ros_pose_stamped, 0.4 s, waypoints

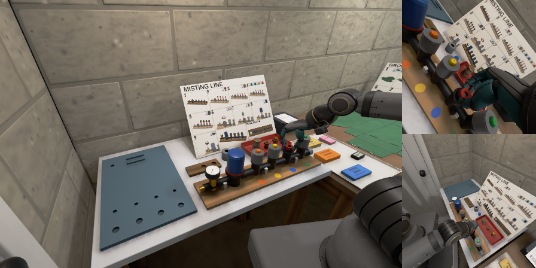R 427 -40 916, 0 0 -100, 85 52 0, 19, tips 12 23 104, 21 54 105, 5 54 104. Camera -81 320 1283, 86 -8 -50, -11 -99 -3
pose: {position: {x: 0.4270, y: -0.0403, z: 0.9160}, orientation: {x: 0.488, y: 0.873, z: 0.002, w: 0.002}}
gripper: {position: 0.0189}
thumb: {thumb_x: 0.0124, thumb_y: 0.0229, thumb_z: 0.1042}
index: {index_x: 0.0207, index_y: 0.0545, index_z: 0.1054}
middle: {middle_x: 0.0046, middle_y: 0.0545, middle_z: 0.1044}

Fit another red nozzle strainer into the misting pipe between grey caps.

pose: {position: {x: 0.4269, y: -0.0409, z: 0.9139}, orientation: {x: 0.489, y: 0.872, z: 0.003, w: 0.000}}
gripper: {position: 0.0270}
thumb: {thumb_x: 0.0124, thumb_y: 0.0184, thumb_z: 0.1042}
index: {index_x: 0.0207, index_y: 0.0606, index_z: 0.1054}
middle: {middle_x: 0.0046, middle_y: 0.0609, middle_z: 0.1048}
